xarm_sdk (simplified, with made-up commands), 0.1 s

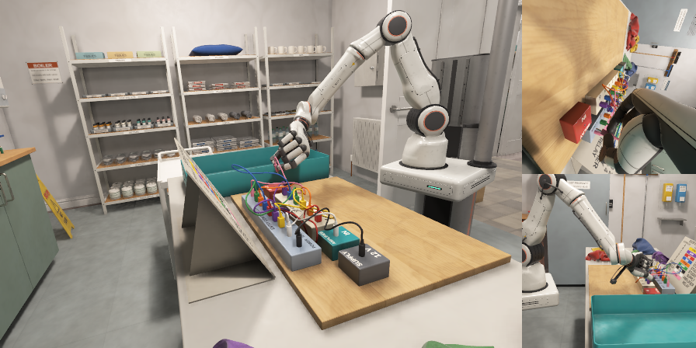R 628 -226 126, 83 -22 -52, 21 97 -8, 0, tips 25 55 155, 26 79 156, 9 64 89, -14 61 79, -31 59 72. Base. Camera 1194 536 388, -53 -80 -29, -82 57 -6
arm.set_servo_cartesian([627.5, -226.4, 125.8, -171.5, 58.3, 174.9])
arm.set_gripper_position(0)
arm.move_thumb(25.0, 55.3, 154.7)
arm.move_index(26.1, 78.9, 155.6)
arm.move_middle(9.2, 63.9, 89.2)
arm.move_ring(-14.1, 61.0, 79.4)
arm.move_little(-31.0, 59.0, 72.3)
base.move(0.0, 0.0, 0.0)

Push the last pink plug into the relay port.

arm.set_servo_cartesian([636.2, -224.6, 125.6, -173.1, 63.0, 166.0])
arm.move_thumb(29.1, 77.8, 141.4)
arm.move_index(29.9, 60.5, 144.8)
arm.move_middle(9.3, 63.9, 89.3)
arm.move_ring(-14.7, 60.8, 79.6)
arm.move_little(-30.4, 58.9, 72.4)
base.move(-0.1, -0.1, 0.0)
